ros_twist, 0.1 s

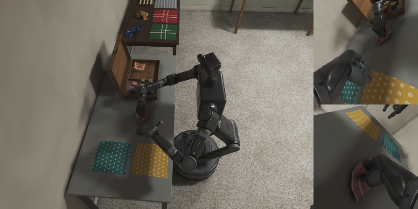R 503 -23 818, 0 1 -100, 3 100 1, 0, tips 16 39 121, 16 62 123, 6 43 69, -10 40 61, -21 40 55. L 458 253 952, 0 0 -100, -71 71 0, 22, tips 15 -21 125, 15 -72 126, 7 -44 74, -10 -40 66, -21 -39 59. Base. Camera 286 1060 2336, 6 -62 -78, -100 -7 -2

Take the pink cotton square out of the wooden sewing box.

right_twist: {linear: {x: 0.000, y: 0.000, z: 0.000}, angular: {x: 0.00, y: 0.00, z: 0.00}}
right_gripper: {position: 0.002}
right_thumb: {thumb_x: 0.000, thumb_y: 0.000, thumb_z: 0.000}
right_index: {index_x: 0.000, index_y: 0.000, index_z: 0.000}
right_middle: {middle_x: 0.000, middle_y: 0.000, middle_z: 0.000}
right_ring: {ring_x: 0.000, ring_y: 0.000, ring_z: 0.000}
right_little: {little_x: 0.000, little_y: 0.000, little_z: 0.000}
left_twist: {linear: {x: 0.000, y: 0.000, z: 0.000}, angular: {x: 0.00, y: 0.00, z: 0.00}}
left_gripper: {position: 0.022}
left_thumb: {thumb_x: 0.000, thumb_y: 0.000, thumb_z: 0.000}
left_index: {index_x: 0.000, index_y: 0.000, index_z: 0.000}
left_middle: {middle_x: 0.000, middle_y: 0.000, middle_z: 0.000}
left_ring: {ring_x: 0.000, ring_y: 0.000, ring_z: 0.000}
left_little: {little_x: 0.000, little_y: 0.000, little_z: 0.000}
cmd_vel: {linear: {x: 0.000, y: 0.000}, angular: {z: 0.00}}
